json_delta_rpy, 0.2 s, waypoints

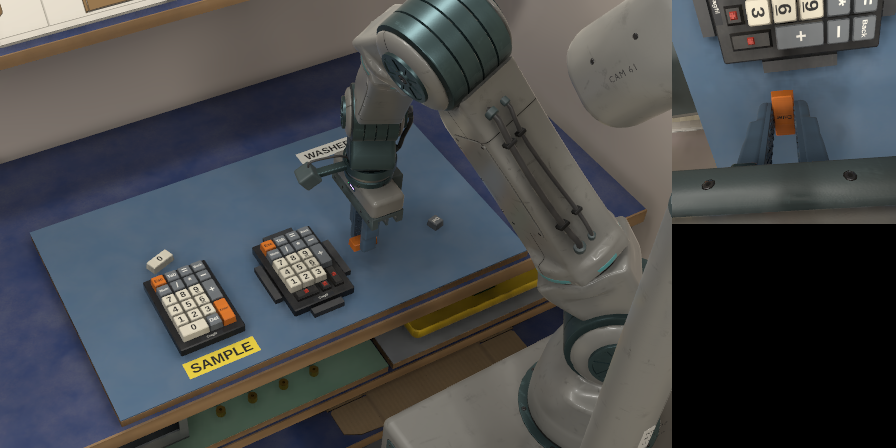R 442 71 66, 1 0 -100, 100 -6 1, 16. Camera -366 642 1104, 58 -38 -72, -52 -85 3

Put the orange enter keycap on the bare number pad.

{"arm": {"position": {"x": -5.0, "y": 15.0, "z": 7.6}, "rotation": {"roll": -0.2, "pitch": 0.0, "yaw": 23.3}, "grip": 0.00}}
